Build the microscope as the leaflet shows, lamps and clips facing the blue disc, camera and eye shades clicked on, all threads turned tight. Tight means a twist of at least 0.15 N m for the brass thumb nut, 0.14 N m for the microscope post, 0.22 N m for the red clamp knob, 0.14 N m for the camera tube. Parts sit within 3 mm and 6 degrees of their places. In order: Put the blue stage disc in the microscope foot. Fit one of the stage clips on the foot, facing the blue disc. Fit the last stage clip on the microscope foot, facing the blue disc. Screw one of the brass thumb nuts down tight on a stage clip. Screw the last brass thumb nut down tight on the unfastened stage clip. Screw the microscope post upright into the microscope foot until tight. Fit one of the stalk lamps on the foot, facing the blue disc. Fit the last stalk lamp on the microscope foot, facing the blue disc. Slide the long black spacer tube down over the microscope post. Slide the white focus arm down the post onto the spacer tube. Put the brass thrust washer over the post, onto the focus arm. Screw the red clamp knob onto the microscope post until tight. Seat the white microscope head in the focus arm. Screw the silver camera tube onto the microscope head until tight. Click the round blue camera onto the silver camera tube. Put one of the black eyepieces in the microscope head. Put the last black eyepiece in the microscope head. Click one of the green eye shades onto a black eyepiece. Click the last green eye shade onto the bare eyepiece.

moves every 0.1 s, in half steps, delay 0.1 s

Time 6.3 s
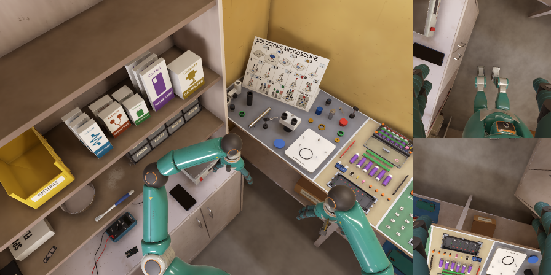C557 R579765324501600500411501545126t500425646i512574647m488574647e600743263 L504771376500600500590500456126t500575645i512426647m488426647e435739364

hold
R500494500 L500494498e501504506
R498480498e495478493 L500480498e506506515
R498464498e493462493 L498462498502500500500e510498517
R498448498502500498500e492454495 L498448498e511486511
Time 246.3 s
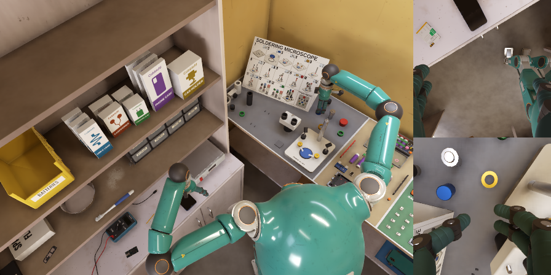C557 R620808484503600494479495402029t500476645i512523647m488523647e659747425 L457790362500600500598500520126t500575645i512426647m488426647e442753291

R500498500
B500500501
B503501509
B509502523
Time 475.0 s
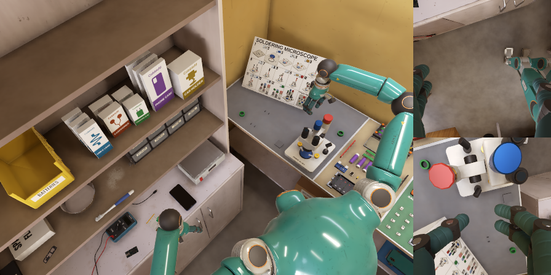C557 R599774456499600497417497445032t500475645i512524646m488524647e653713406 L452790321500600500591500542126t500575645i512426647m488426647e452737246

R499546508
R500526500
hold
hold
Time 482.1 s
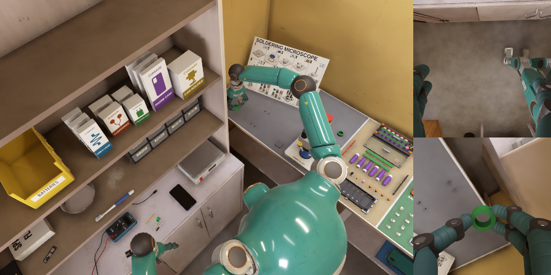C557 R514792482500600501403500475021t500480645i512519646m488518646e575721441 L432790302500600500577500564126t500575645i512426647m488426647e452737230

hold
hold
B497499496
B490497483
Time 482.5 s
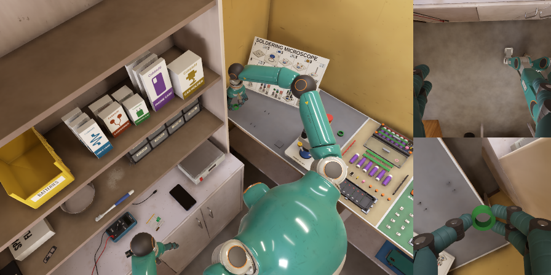C557 R514791482500600501403500475021t500480645i512519646m488518646e575720441 L432790303500600500577500564126t500575645i512426647m488426647e452737230

B480495467
R506498499500500500500 B470494451
B463492440
B461492435
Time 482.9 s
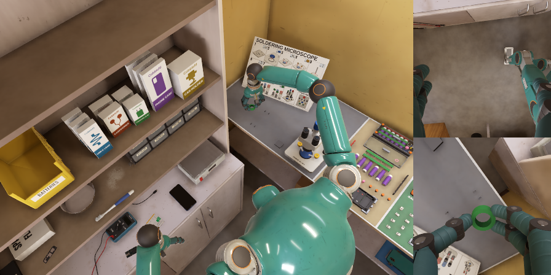C557 R539791479500600500401500486021t500480645i512519646m488518646e591721433 L438790310500600500584500555126t500575645i512426647m488426647e450737234

R500500498 B461492434
B464492440
B471493452
B479496466
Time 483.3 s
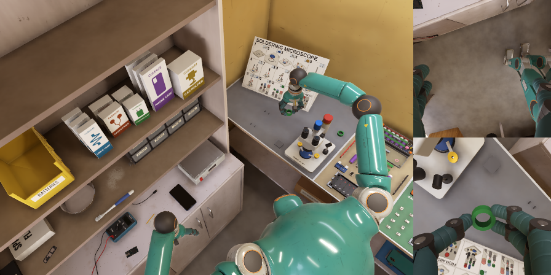C557 R581791466500600500400500504021t500480645i512519646m488518646e624721412 L450790319500600500592500538126t500575645i512426647m488426647e447737244

B490498483
hold
hold
hold
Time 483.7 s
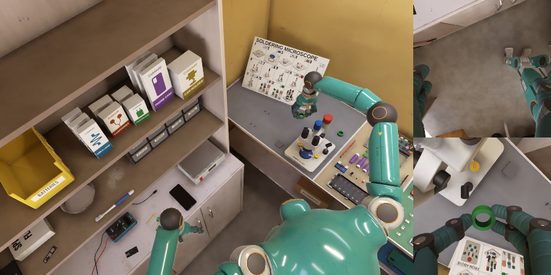C557 R591791462500600500400500509021t500480645i512519646m488518646e634720403 L453790322500600500594500534126t500575645i512426647m488426647e446737247

hold
hold
hold
hold
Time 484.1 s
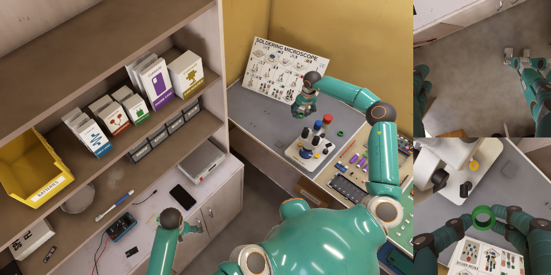C557 R591791462500600500400500509021t500480645i512519646m488518646e634720404 L453790322500600500594500534126t500575645i512426647m488426647e446737247

hold
hold
R490488485500498500500
R475472467500496500500
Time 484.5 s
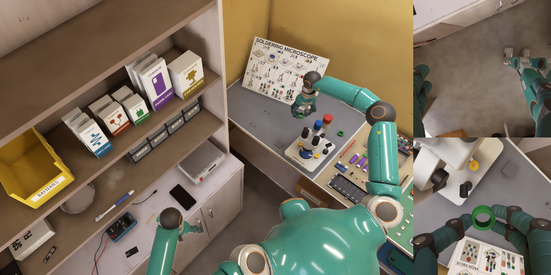C557 R590791462500600500400500509021t500480645i512519646m488518646e634721404 L453790322500600500594500534126t500575645i512426647m488426647e446737247

R459454447500490500500
R449440432500486500500
R454430425500486500500
R466426424498484500500
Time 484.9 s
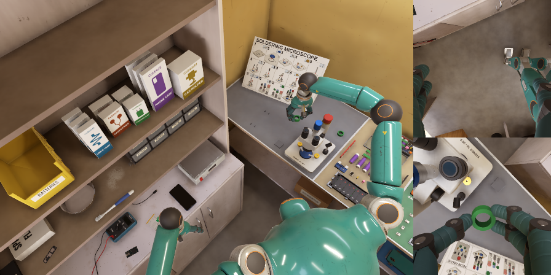C557 R581780450500600501400500501021t500480645i512519646m488518646e634713400 L453790322500600500594500534126t500575645i512426647m488426647e446737247

R490426430498484500500
R514430441500484500500
R542432450500484500500
R563436459498486500500
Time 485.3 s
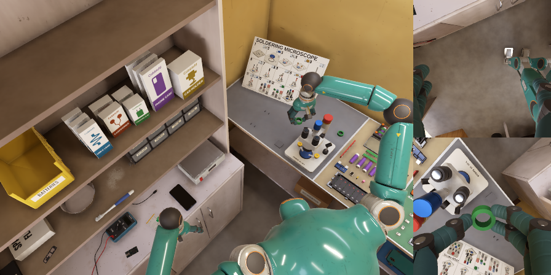C557 R581765436500600501401500489021t500480645i512519646m488518646e639704393 L453790322500600500594500534126t500575645i512426647m488426647e446737247

R572452466498486500500
R572476472500488500500
R559512478500492500500
R544544483498494500500e544514485
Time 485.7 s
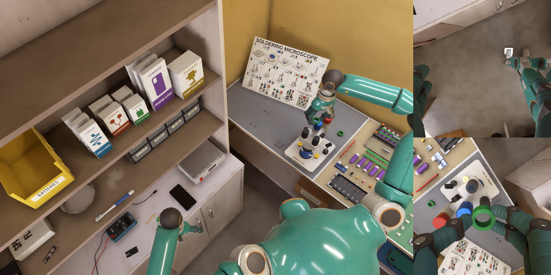C557 R596757428500600501402500479021t500480645i512519646m488518646e654702386 L453790322500600500594500534126t500575645i512426647m488426647e446737247

R525576491
R510590497
R502582498
R500556500
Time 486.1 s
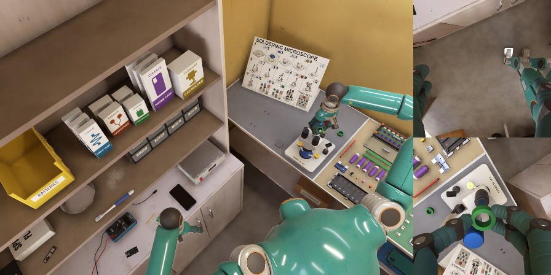C557 R600774426500600500403500477021t500480645i512519646m488518646e661707385 L453790322500600500594500534126t500575645i512426647m488426647e446737247

R500528500502500500500
hold
hold
hold
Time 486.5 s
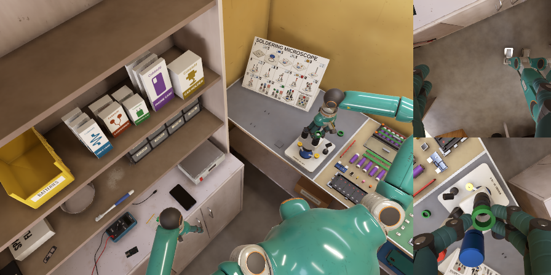C557 R600779426500600501403500477021t500480645i512519646m488518646e662709386 L453790322500600500594500534126t500575645i512426647m488426647e446737247

hold
R502504500
R502506500
R502508500
R500508500
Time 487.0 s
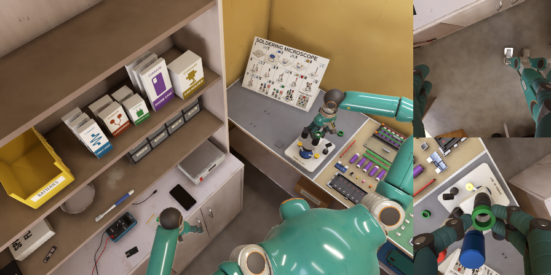C557 R600780426500600501403500477021t500480645i512519646m488518646e662709386 L453790322500600500594500534126t500575645i512426647m488426647e446737247

R500510500
R500510500
R500510500
R500510500
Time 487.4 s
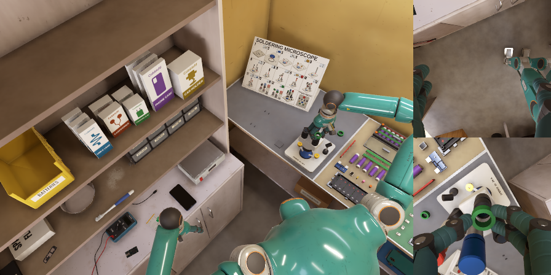C557 R600782426500600501403500477021t500480645i512519646m488518646e662710387 L453790322500600500594500534126t500575645i512426647m488426647e446737247

R500510498
R500510498
R500508500
R500508502
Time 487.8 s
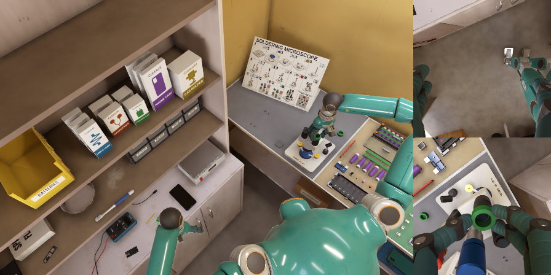C557 R600784426500600501403500477021t500480645i512519646m488518646e662710387 L453790322500600500594500534126t500575645i512426647m488426647e446737247

R500506500
R500508500
hold
hold
R500500502
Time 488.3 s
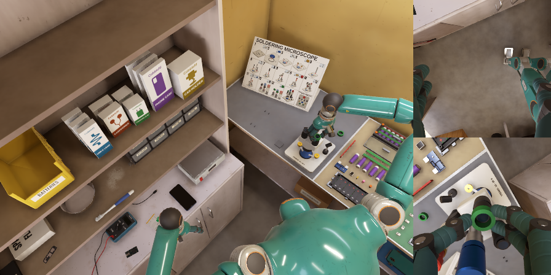C557 R600784426500600501403500477021t500480645i512518646m488518646e662711387 L453790322500600500594500534126t500575645i512426647m488426647e446737247

hold
hold
hold
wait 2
R500504500t500529485i500478491m500477490
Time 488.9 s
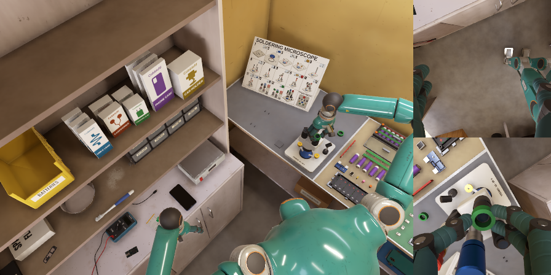C557 R600784426500600501403500477021t500480645i512518646m488518646e662711388 L453790322500600500594500534126t500575645i512426647m488426647e446737247

R500508500t500533482i500474489m500474488
R500512500t500533481m500473488
R500516502
R500518502
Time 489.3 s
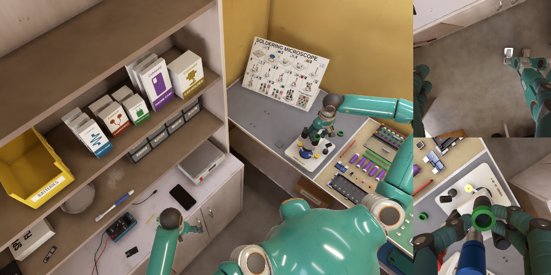C557 R600785426500600501403500477020t500481644i512518646m488517646e662711388 L453790322500600500594500534126t500575645i512426647m488426647e446737247

R500522500
R502526500t500532482i500473488
R502528502
R502528502
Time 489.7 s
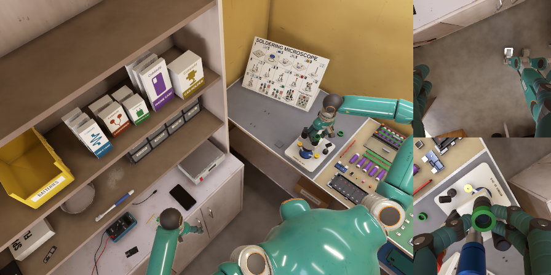C557 R600785426499600502403500477019t500481644i512518645m488517645e662711388 L453790321500600500594500534126t500575645i512426647m488426647e446737247

R500502502 L500500504
hold
R500504502500500500500
hold
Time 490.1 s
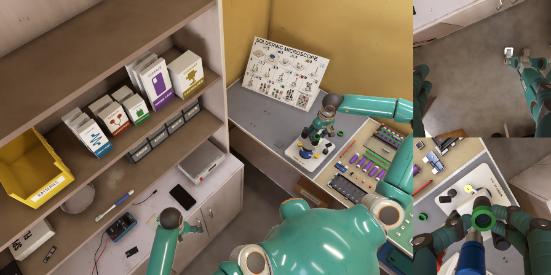C557 R600785426500600501403500477020t500481644i512518645m488517646e662711388 L453790322500600500594500534126t500575645i512426647m488426647e446737247

hold
hold
R502504502498500498500t500522490i500482493m500482493
R502502500t500505498i500495499m500495499
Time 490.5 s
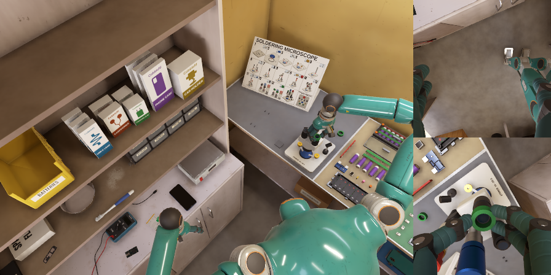C557 R600785426499600501403500477020t500481644i512518645m488517646e662711388 L453790322500600500594500534126t500575645i512426647m488426647e446737247

Rt500499500i500501500m500501500
Rt500498500i500502500m500502500
Rt500498500i500503500m500503500
R500500502t500496500i500505500m500506500
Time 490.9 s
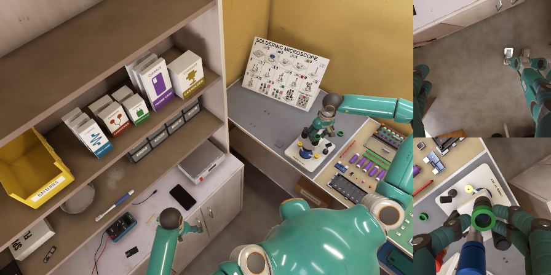C557 R600785426500600501403500477025t500478644i512520646m488520646e662711388 L453790322500600500594500534126t500575645i512426647m488426647e446737247

R500480502t500494501i500506500m500507500
R500456500t500496501m500505500
R504428502i500502501
R509410509500496500500i500501501
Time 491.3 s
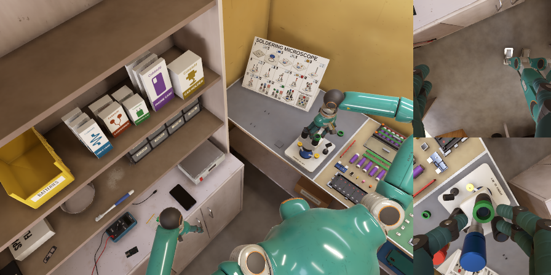C557 R601778426500600501403500477036t500473645i512526646m488526646e662710387 L453790322500600500594500534126t500575645i512426647m488426647e446737247

R527414525500482500500
R550430542500466500500e511494487
R574462556500450500500
R587492566500438500500
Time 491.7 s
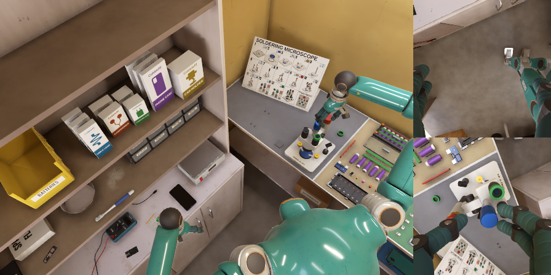C557 R609761432500600501408500460037t500473645i512527647m488526646e664708384 L453790322500600500594500534126t500575645i512426647m488426647e446737247

R589530568500430498500
R580552561500424498500
R567570552500422500500
R556582542502422500500e511530511
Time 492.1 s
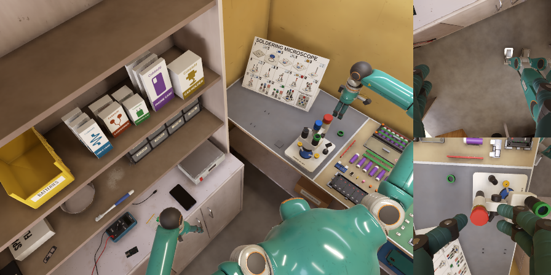C557 R627768446500600499441499419037t500473645i512527647m488527646e669714385 L453790322500600500594500534126t500575645i512426647m488426647e446737247

R546590535502424500500
R541596531502422498500
R539598528502422498500
R541602529500422500500
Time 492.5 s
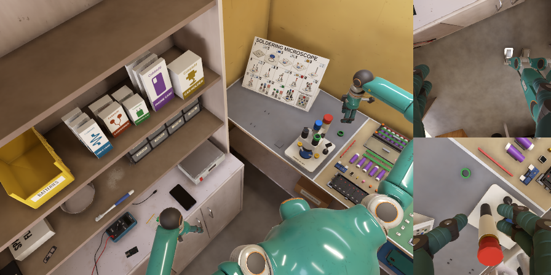C557 R637788453500600499494499400037t500473645i512527647m488527646e671722388 L453790322500600500594500534126t500575645i512426647m488426647e446737247

R541606529500424500500
R541608531502426500500
R541604531502434500500
R539596526502444500500e487544523
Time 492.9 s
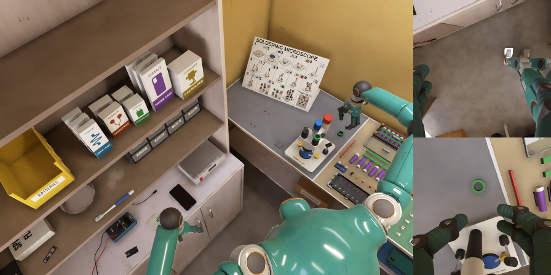C557 R646811460501600499548499412037t500473645i512527647m488527646e670732392 L453790322500600500594500534126t500575645i512426647m488426647e446737247

R530574519502460500500
R519548514502474500500
R509524507
hold
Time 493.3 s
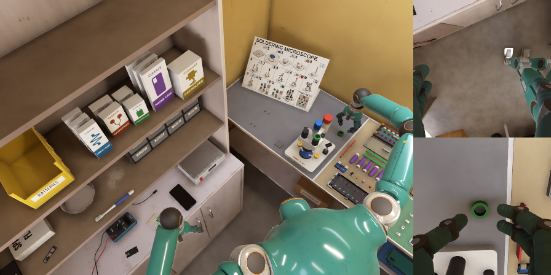C557 R652825464500600500570499428037t500473645i512527647m488527646e668740396 L453790322500600500594500534126t500575645i512426647m488426647e446737247

R500500500500500500500
hold
hold
R490512495
R483522492
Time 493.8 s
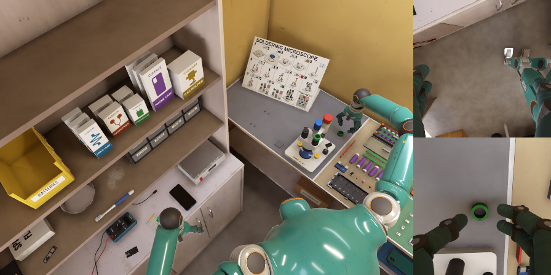C557 R652825464500600500570500428037t500473645i512527647m488527646e668741397 L453790322500600500594500534126t500575645i512426647m488426647e446737247

R485538494
R490546497
R496542498
R500530500
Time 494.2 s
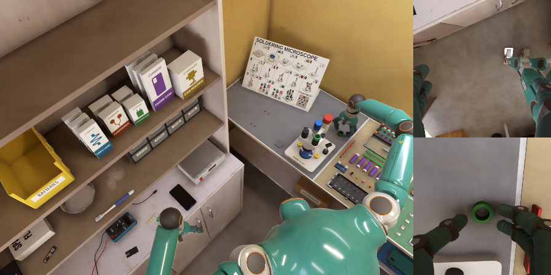C557 R649834463500600499570499428037t500473645i512527647m488527646e667744398 L453790322500600500594500534126t500575645i512426647m488426647e446737247

R500516500
hold
hold
R500498500t500503501i500495500m500496501
R500498502t500504500m500496500
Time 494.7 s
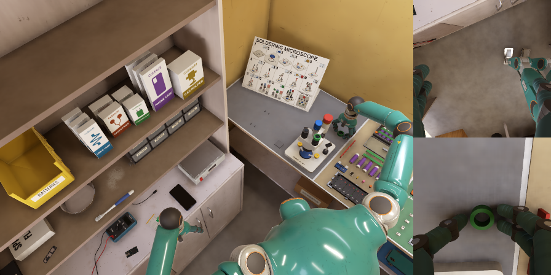C557 R649837463500600500570499428037t500473645i512527647m488527646e666746399 L453790322500600500594500534126t500575645i512426647m488426647e446737247

Rt500505500i500495500m500495500
Rt500505500i500495500m500494500
Rt500505500i500495500m500495500
R500496500t500502500i500494500m500495500
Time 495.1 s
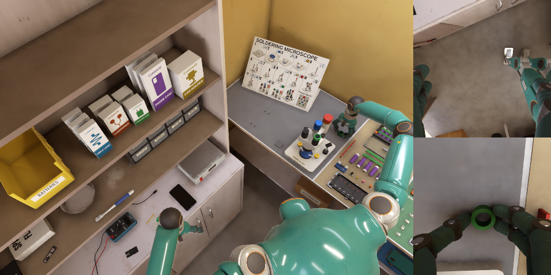C557 R649836463500600500570499428027t500478645i512521647m488521647e666746399 L453790322500600500594500534126t500575645i512426647m488426647e446737247

R500480500t500504499i500497499m500497499
R500458500t500513495i500491496m500491496
R496428502t500521491i500486494m500486494
R488406503500496500500t500522490i500484494m500485494
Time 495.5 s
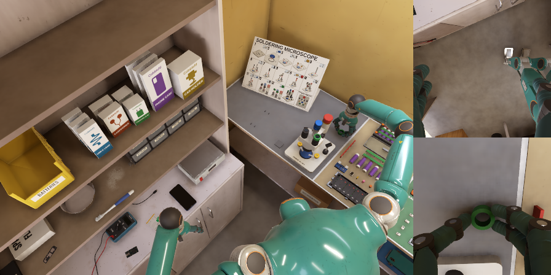C557 R649832463500600500570500428023t500479646i512519647m488519647e667743398 L453790322500600500594500534126t500575645i512426647m488426647e446737247

R469396507500480500500t500521491m500485494e495456493
R453394511500460500500e480456502
R434404513498444500500i500484494
R420412515500434500500
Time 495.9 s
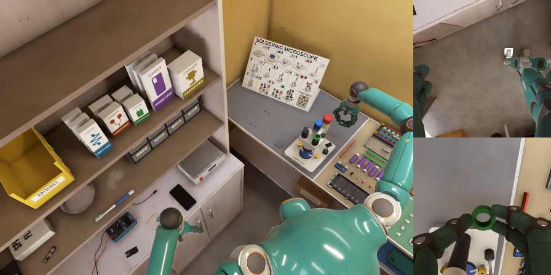C557 R643810464500600500580500439021t500480645i512519646m488519646e666734396 L453790322500600500594500534126t500575645i512426647m488426647e446737247

R414424517500430500500
R414430517500428500500
R417432507500428500500
R420432497500426500500
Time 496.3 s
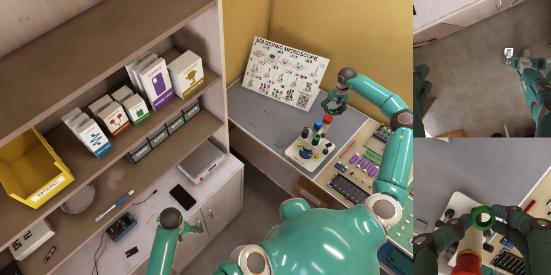C557 R625793468500600500599500487021t500480645i512519646m488518646e656729400 L453790322500600500594500534126t500575645i512426647m488426647e446737247

R425430484500426500500
R431430470500426500500
R439428453502428500500e491460487
R446428440500428500500
